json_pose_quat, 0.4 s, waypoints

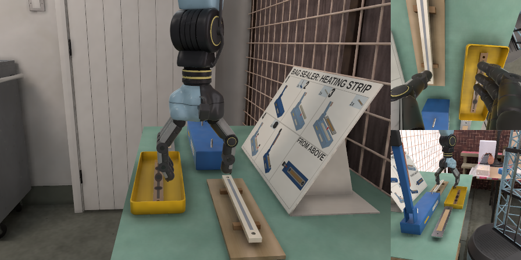R 448 -205 837, 0 0 -100, -77 64 0, 102, tips 0 -68 176, 30 57 178, 0 57 178, -30 57 178. Camera -19 -658 1094, 69 67 -27, 70 -71 2
{"arm": {"position": [0.448, -0.205, 0.837], "rotation": [0.000, 0.424, -0.906, 0.001], "gripper": 0.102, "thumb": [0.000, -0.068, 0.176], "index": [0.030, 0.057, 0.178], "middle": [0.000, 0.057, 0.178], "ring": [-0.030, 0.057, 0.178]}}

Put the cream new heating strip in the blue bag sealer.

{"arm": {"position": [0.454, -0.259, 0.835], "rotation": [0.000, 0.423, -0.906, 0.002], "gripper": 0.070, "thumb": [0.000, -0.053, 0.176], "index": [0.030, 0.038, 0.178], "middle": [0.000, 0.037, 0.178], "ring": [-0.030, 0.038, 0.178]}}
